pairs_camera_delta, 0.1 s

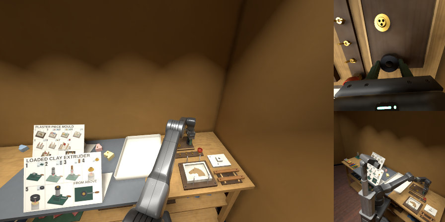R 215 295 1071, 1 89 45, -15 -45 88, 51. Base. Camera 796, 0 -89 -46

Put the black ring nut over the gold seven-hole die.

position x=-5 y=-38 z=-22 rotation rx=+0.2 ry=-4.7 rz=-2.3 grip=-10 | base forward=+0 left=+0 turn_left=+0.0
